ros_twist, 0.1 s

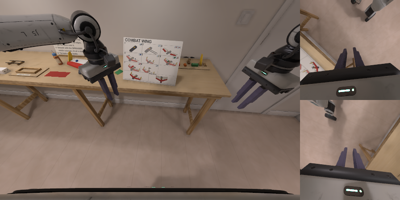R 421 -379 176, 0 0 -100, 98 18 0, 24. L 469 171 176, 0 0 -100, -81 58 0, 26. Base. Head 0 49. Camera 147 1 505, 66 0 -75, 0 -100 0

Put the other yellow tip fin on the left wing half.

right_twist: {linear: {x: 0.000, y: 0.000, z: 0.000}, angular: {x: 0.00, y: 0.00, z: 0.00}}
right_gripper: {position: 0.024}
left_twist: {linear: {x: 0.000, y: 0.000, z: 0.000}, angular: {x: 0.00, y: 0.00, z: 0.00}}
left_gripper: {position: 0.026}
cmd_vel: {linear: {x: 0.237, y: -0.005}, angular: {z: -0.49}}
head: {pan: 0.00, tilt: 0.00}
